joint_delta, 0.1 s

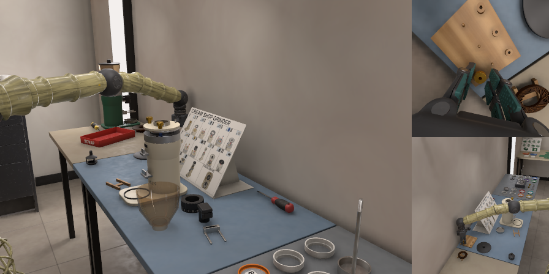R joints 95 5 -4 26 4 -70 -9, 1048 -325 41, 0 0 -100, -4 100 0, 32. Torso joints 605. Base. Camera -569 -1347 594, 85 46 -27, 47 -88 -1

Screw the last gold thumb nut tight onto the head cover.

R505499500510499510496468 B500500500
